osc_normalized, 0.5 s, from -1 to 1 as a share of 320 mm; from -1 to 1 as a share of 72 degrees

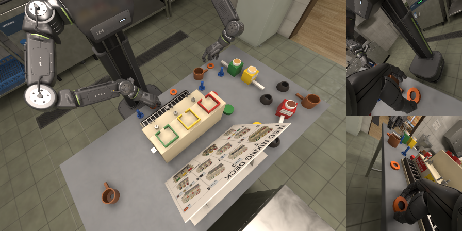R 395 -41 12, 0 0 -100, 65 76 0, 33, tips 13 15 105, 20 60 105, 5 61 105, -8 33 50, -18 33 45. L 394 385 51, 0 0 -100, 50 87 0, 55, tips 13 -5 104, 20 -73 105, 5 -73 105, -9 -34 55, -18 -32 50. Base. Camera 878 -190 750, -43 23 -88, 62 78 -10

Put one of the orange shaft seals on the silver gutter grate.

[0.051, -0.021, 0.149, -0.001, 0.003, 0.073, 0.56, 0.000, -0.012, 0.000, 0.002, 0.007, 0.001, 0.000, 0.000, 0.000, 0.000, 0.003, -0.005, -0.001, 0.003, -0.005, 0.000, 0.000, 0.000, 0.000, 0.000, 0.000, -0.36, 0.000, 0.000, 0.000, 0.000, 0.000, 0.000, 0.000, 0.000, 0.000, 0.000, 0.000, 0.000, 0.000, 0.000, 0.000, 0.000, 0.000, 0.000]
